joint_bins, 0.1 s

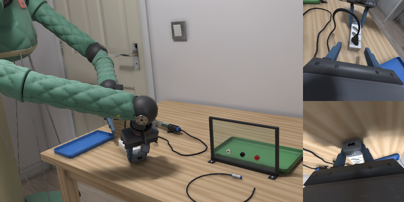R joints 4 64 -18 74 94 -84 62, 565 -724 20, -13 48 -87, -97 -26 1, 45. L joints 48 -11 -95 73 -149 27 22, 536 -566 63, 16 -82 -55, -98 -19 0, 70. Torso joints 856. Camera 502 -1774 494, 12 96 -27, 98 -15 -10

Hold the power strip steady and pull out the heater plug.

124 128 130 131 130 132 132 80 128 128 128 128 128 128 128 162 128
